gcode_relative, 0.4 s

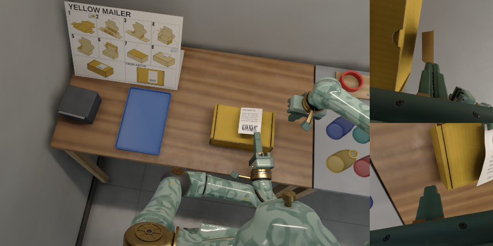R 564 -143 134, 0 17 -99, 2 99 17, 0. L 483 -29 119, 99 17 1, 0 -1 100, 0. Base. Camera 87 168 1179, 36 5 -93, 15 -99 1

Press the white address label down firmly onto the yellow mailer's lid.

T2 G91 G1 X-2.5 Y-2.8 Z-24.8 A7.0 B4.5 C0.9 S0.0
